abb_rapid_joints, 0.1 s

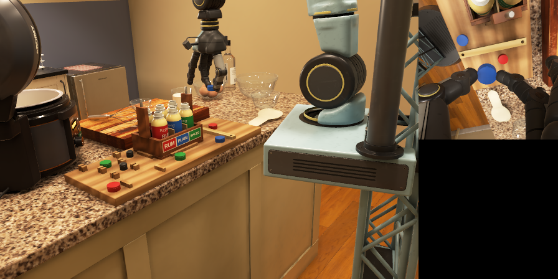R joints 10 4 -13 130 1 45 11, 473 -172 210, 2 -1 -100, 83 -56 2, 28, tips 0 -29 176, 30 97 175, 0 22 177, -30 95 176. Torso joints 551. Camera -44 982 470, 40 -85 -34, -91 -41 -5
MoveAbsJ [10.0,3.9,-12.9,129.5,0.7,45.4,10.9], vmax, fine, tool0;
g_MoveTo 27.7;
Set_thumb [0.0,-28.9,175.7];
Set_index [30.3,97.3,175.2];
Set_middle [0.0,22.1,177.3];
Set_ring [-30.3,95.0,175.9];
Set_torso [550.6];

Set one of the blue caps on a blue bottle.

MoveAbsJ [6.5,4.2,-10.5,125.4,0.7,49.6,19.8], vmax, fine, tool0;
g_MoveTo 13.2;
Set_thumb [0.0,-14.1,171.0];
Set_index [30.3,94.3,176.2];
Set_middle [0.0,3.4,170.3];
Set_ring [-30.3,94.9,176.0];
